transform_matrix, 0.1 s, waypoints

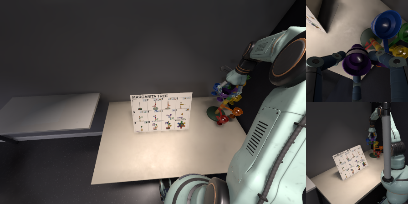R 477 -270 318, 0 0 -100, 2 -100 0, 53, tips 0 -34 147, 30 17 146, -30 17 147. Base. Camera 46 205 802, 62 -4 -79, -6 -100 0
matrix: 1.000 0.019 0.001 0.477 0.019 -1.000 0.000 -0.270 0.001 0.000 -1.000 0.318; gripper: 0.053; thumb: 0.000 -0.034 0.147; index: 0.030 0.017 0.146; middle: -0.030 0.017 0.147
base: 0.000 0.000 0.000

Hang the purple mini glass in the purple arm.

matrix: 1.000 0.019 0.000 0.477 0.019 -1.000 0.000 -0.270 0.000 0.000 -1.000 0.318; gripper: 0.099; thumb: 0.000 -0.063 0.145; index: 0.049 0.028 0.146; middle: -0.049 0.028 0.147
base: 0.000 0.001 0.000
